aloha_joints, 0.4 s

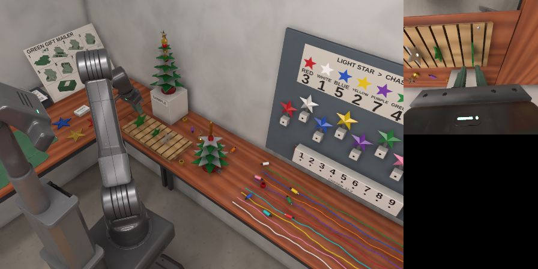R joints -47 42 82 -20 48 66, 532 338 117, 29 -6 -95, 11 99 -3, 20. Torso joints 427. Base. Camera -365 -581 1112, 62 39 -68, 53 -85 0
[-0.826, 0.738, 1.436, -0.352, 0.842, 1.155, 0.18, 0.427, 0.000, 0.000, 0.000]

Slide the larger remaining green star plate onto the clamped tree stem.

[-0.829, 0.759, 1.449, -0.367, 0.788, 1.218, 0.18, 0.427, 0.000, 0.000, 0.000]
